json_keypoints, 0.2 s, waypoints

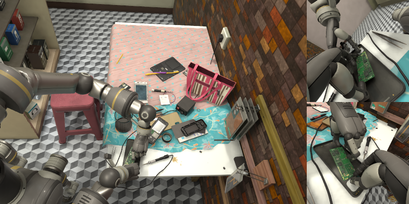R 574 183 13, -23 32 -92, 87 49 -5, 0, tips 12 31 105, 14 47 105, 5 37 62, -8 34 55, -18 33 50. L 586 254 14, 1 -8 -100, 0 100 -8, 24, tips 13 -14 90, 13 -65 91, 5 -36 63, -8 -34 56, -18 -33 50. Camera 663 -177 1022, -5 58 -81, 97 22 10
{"right": {"points": [601.8, 144.9, 123.4, 565.2, 178.4, 13.7, 582.6, 188.1, 12.7], "thumb": [12.3, 31.2, 104.6], "index": [13.6, 46.5, 104.7], "middle": [5.3, 36.7, 62.4], "ring": [-8.1, 33.6, 55.4], "little": [-17.9, 33.0, 50.0]}, "left": {"points": [585.8, 263.4, 133.4, 586.5, 276.3, 12.1, 586.5, 232.4, 15.4], "thumb": [13.3, -13.8, 90.5], "index": [13.3, -64.5, 91.1], "middle": [4.8, -36.3, 62.7], "ring": [-8.4, -33.6, 55.6], "little": [-18.0, -32.8, 50.2]}}

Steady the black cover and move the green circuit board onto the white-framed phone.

{"right": {"points": [601.4, 145.5, 121.2, 564.3, 178.7, 11.6, 582.1, 188.7, 10.4], "thumb": [12.2, 31.3, 104.6], "index": [12.2, 51.0, 106.2], "middle": [5.3, 36.8, 61.9], "ring": [-8.1, 33.5, 55.4], "little": [-17.8, 33.0, 50.1]}, "left": {"points": [594.4, 261.6, 133.5, 596.9, 273.5, 12.2, 590.5, 231.5, 15.5], "thumb": [12.8, -15.4, 89.9], "index": [13.2, -64.6, 91.2], "middle": [4.8, -36.3, 62.8], "ring": [-8.2, -33.7, 55.9], "little": [-17.7, -33.5, 49.9]}}
